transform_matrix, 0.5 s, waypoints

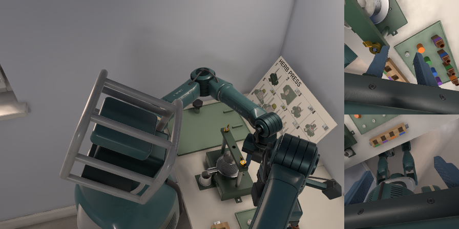R 327 -132 512, 0 0 -100, 0 -100 0, 110. L 432 192 216, 0 0 -100, 83 -55 0, 46. Base. Camera 121 -436 1151, 3 69 -73, 100 -6 -1
right matrix: 1.000 0.000 0.000 0.327 0.000 -1.000 -0.001 -0.132 0.000 0.001 -1.000 0.512; gripper: 0.110
left matrix: 0.555 0.832 0.003 0.432 0.832 -0.555 -0.003 0.192 -0.001 0.004 -1.000 0.216; gripper: 0.046
base: 0.000 0.000 0.000

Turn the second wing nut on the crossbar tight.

right matrix: 1.000 0.000 0.000 0.327 0.000 -1.000 0.000 -0.132 0.000 0.000 -1.000 0.512
left matrix: 0.553 0.833 0.005 0.399 0.833 -0.553 -0.007 0.197 -0.003 0.008 -1.000 0.215
